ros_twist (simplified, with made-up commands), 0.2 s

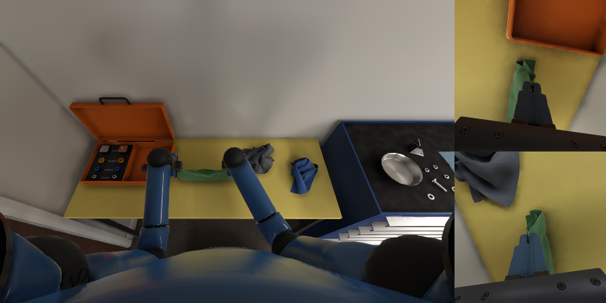R 495 -25 118, 30 0 -96, -96 0 -30, 3. L 494 232 118, 30 0 -95, 95 0 30, 3. Base. Head 0 57. Camera 100 0 887, 54 0 -84, 0 -100 0

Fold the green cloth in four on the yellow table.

right_twist: {linear: {x: -0.072, y: 0.001, z: -0.074}, angular: {x: 0.00, y: -0.19, z: 0.00}}
right_gripper: {position: 0.005}
left_twist: {linear: {x: -0.072, y: 0.000, z: -0.074}, angular: {x: 0.00, y: -0.19, z: 0.00}}
left_gripper: {position: 0.005}
cmd_vel: {linear: {x: 0.000, y: 0.000}, angular: {z: 0.00}}
head: {pan: 0.00, tilt: 0.00}
